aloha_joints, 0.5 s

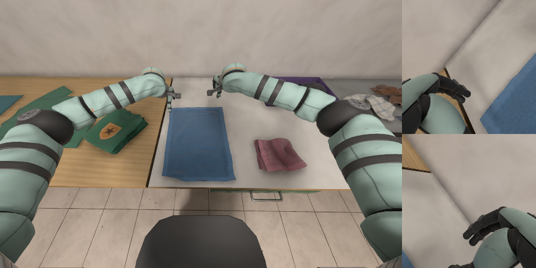R joints 82 40 -67 81 56 -68 77, 681 -73 937, 25 1 -97, 95 18 25, 40, tips 13 13 104, 17 65 105, 3 66 105. L joints 76 45 -63 82 70 -78 78, 649 140 892, 0 0 -100, -100 4 0, 75, tips 13 4 105, 17 -83 105, 4 -83 105. Torso joints 216. Base. Head 0 45. Camera 157 0 1328, 58 0 -81, 0 -100 0
[1.332, 0.778, -1.097, 1.435, 1.230, -1.363, 1.357, 0.93, 0.013, 0.004, 0.105, 0.017, -0.083, 0.105, 0.004, -0.083, 0.105, 1.430, 0.692, -1.162, 1.414, 0.984, -1.186, 1.351, 0.49, 0.013, 0.013, 0.104, 0.017, 0.065, 0.105, 0.003, 0.066, 0.105, 0.216, 0.000, 0.000, 0.000, -0.001, 0.787]

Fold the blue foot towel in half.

[1.333, 0.779, -1.097, 1.436, 1.231, -1.364, 1.358, 0.93, 0.013, 0.005, 0.105, 0.017, -0.083, 0.105, 0.004, -0.083, 0.105, 1.312, 0.633, -0.993, 1.343, 1.180, -1.418, 1.284, 0.49, 0.013, 0.013, 0.104, 0.017, 0.065, 0.105, 0.003, 0.066, 0.105, 0.215, 0.000, 0.000, 0.000, -0.002, 0.788]
